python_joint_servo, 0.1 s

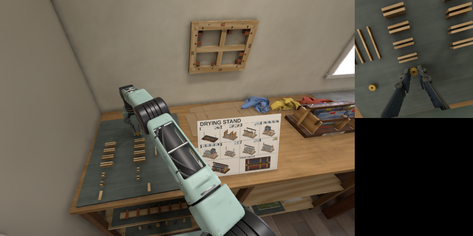R joints -25 73 -6 39 6 67 19, 669 268 65, 1 1 -100, -2 100 1, 22. Torso joints 454. Base. Camera 3 123 747, 74 -11 -67, -15 -99 0
arm.servo_j([-0.428, 1.281, -0.096, 0.688, 0.103, 1.168, 0.337])
arm.gripper.move(0.022)
torso.move(0.454)
base.move(0.000, 0.000, 0.000)

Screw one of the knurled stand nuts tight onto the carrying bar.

arm.servo_j([-0.402, 1.174, -0.087, 0.796, 0.091, 1.167, 0.257])
arm.gripper.move(0.014)
